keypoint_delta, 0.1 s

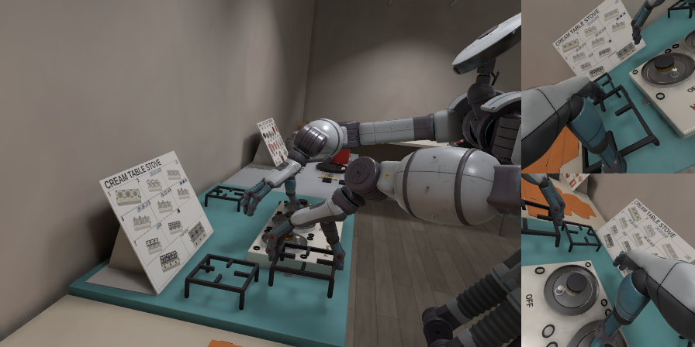R 78 414 1187, -1 100 -1, -88 -2 -48, 119, tips 21 -33 139, 30 151 139, 6 152 139. L 142 424 896, -1 100 1, 97 1 -24, 119, tips 21 22 147, 30 -137 149, 6 -137 151. Base. Camera 532, 2 24 97, 100 -8 0

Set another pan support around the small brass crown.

R472505562507500485494500514t500500501i500496504m500496504 L489465566500500498500501499t499476505i499522506m500512502 B500500500
